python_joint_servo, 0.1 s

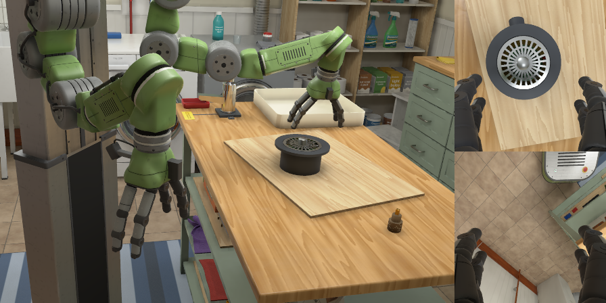R joints 25 -41 96 63 106 163 -9, 392 -362 218, 0 0 -100, 0 100 0, 126, tips 18 -74 147, 18 74 147, -18 74 147, -18 -74 147. L joints 31 -11 79 39 112 141 -50, 428 449 180, -15 19 -97, 77 64 0, 126, tips 18 74 147, 18 -74 146, -18 -74 147, -18 74 146. Torso joints 828. Base. Camera 839 -1022 696, -40 83 -39, 89 45 5
right.servo_j([0.442, -0.707, 1.678, 1.097, 1.847, 2.847, -0.159])
right.gripper.move(0.126)
right.move_thumb(0.018, -0.074, 0.147)
right.move_index(0.018, 0.074, 0.147)
right.move_middle(-0.018, 0.074, 0.147)
right.move_ring(-0.018, -0.074, 0.147)
left.servo_j([0.538, -0.191, 1.383, 0.682, 1.957, 2.452, -0.872])
left.gripper.move(0.126)
left.move_thumb(0.018, 0.074, 0.147)
left.move_index(0.018, -0.074, 0.146)
left.move_middle(-0.018, -0.074, 0.147)
left.move_ring(-0.018, 0.074, 0.146)
torso.move(0.828)
base.move(0.000, 0.000, 0.000)

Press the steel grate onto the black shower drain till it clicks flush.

right.servo_j([0.443, -0.713, 1.681, 1.101, 1.847, 2.847, -0.160])
left.servo_j([0.491, -0.134, 1.382, 0.636, 1.927, 2.494, -0.859])
left.move_index(0.018, -0.074, 0.147)
left.move_middle(-0.018, -0.074, 0.146)
